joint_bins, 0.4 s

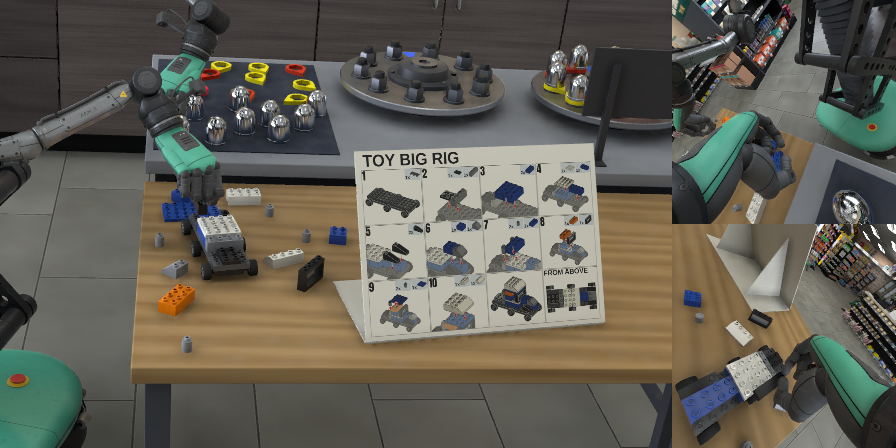R joints 33 12 -40 96 -10 -93 66, 548 -98 106, 9 0 -100, 86 -50 8, 0, tips 18 36 106, 19 55 108, 6 43 70, -10 41 62, -21 40 56. L joints 91 61 -107 101 124 -63 -85, 394 191 121, -1 1 -100, 36 93 1, 5, tips 18 -32 106, 18 -61 108, 7 -43 74, -10 -41 66, -22 -39 60. Torso joints 302. Base. Camera 1015 -1747 969, -12 88 -46, 98 18 8

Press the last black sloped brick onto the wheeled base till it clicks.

120 113 109 124 108 129 143 0 128 128 128 129 127 127 128 128 128 128 128 128 128 128 128 128 128 128 128 128 128 128 13 128 128 128 128 128 128 128 128 128 128 128 128 128 128 128 128 128 128 128
